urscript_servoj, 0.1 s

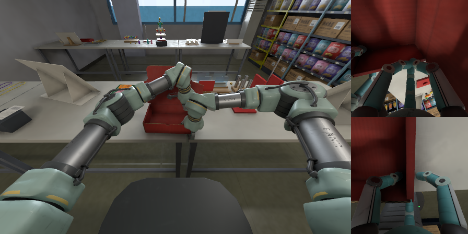R joints 96 25 -105 107 -131 90 1, 518 -86 19, 25 -2 -97, -52 -85 -12, 33, tips 0 -25 146, 22 13 146, -20 12 146. L joints 85 1 -74 61 -136 96 53, 636 -85 88, 24 -27 -93, 90 42 11, 0, tips 0 8 148, 0 -3 144, -10 -2 148. Torso joints 245. Base. Head 0 42. Camera 109 -1 507, 73 0 -68, 0 -100 0
servoj([1.6684, 0.4335, -1.8380, 1.8650, -2.2817, 1.5660, 0.0156]) # right
rq_move(196) # right
set_thumb([0.000, -0.025, 0.146]) # right
set_index([0.022, 0.013, 0.146]) # right
set_middle([-0.020, 0.012, 0.146]) # right
servoj([1.4765, 0.0216, -1.2902, 1.0713, -2.3693, 1.6824, 0.9231]) # left
rq_move(255) # left
set_thumb([0.000, 0.008, 0.148]) # left
set_index([0.000, -0.003, 0.144]) # left
set_middle([-0.010, -0.002, 0.148]) # left
set_torso([0.245])
set_base([0.000, 0.000, 0.0000])
set_head([0.0003, 0.7417])

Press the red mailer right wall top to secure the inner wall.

servoj([1.6690, 0.4338, -1.8379, 1.8619, -2.2802, 1.5655, 0.0126]) # right
rq_move(192) # right
set_thumb([0.000, -0.026, 0.146]) # right
set_index([0.021, 0.012, 0.146]) # right
set_middle([-0.024, 0.014, 0.148]) # right
servoj([1.4744, 0.0208, -1.2912, 1.0689, -2.3702, 1.6806, 0.9230]) # left
set_thumb([0.000, 0.000, 0.144]) # left
set_index([-0.002, 0.001, 0.143]) # left
set_middle([0.002, 0.001, 0.142]) # left
set_base([0.000, 0.000, -0.0003])
